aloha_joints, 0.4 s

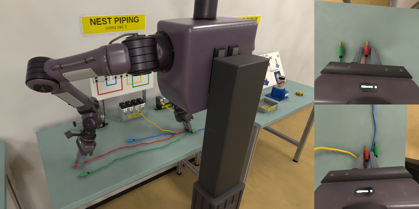R joints 78 20 -131 99 -68 -11 80, 302 -199 19, -17 -34 -93, -98 1 18, 19. L joints 73 57 -123 98 -60 -35 43, 350 409 15, 2 42 -91, 100 -3 0, 27. Torso joints 895. Base. Camera -472 514 702, 75 -48 -46, -54 -84 1
[1.268, 0.995, -2.151, 1.703, -1.046, -0.605, 0.742, 0.25, 1.366, 0.357, -2.293, 1.725, -1.190, -0.200, 1.395, 0.17, 0.895, 0.000, 0.000, 0.000]

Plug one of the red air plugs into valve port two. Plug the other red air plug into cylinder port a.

[1.267, 0.992, -2.147, 1.700, -1.054, -0.599, 0.752, 0.00, 1.365, 0.354, -2.292, 1.721, -1.191, -0.198, 1.395, 0.00, 0.895, 0.000, 0.000, 0.000]
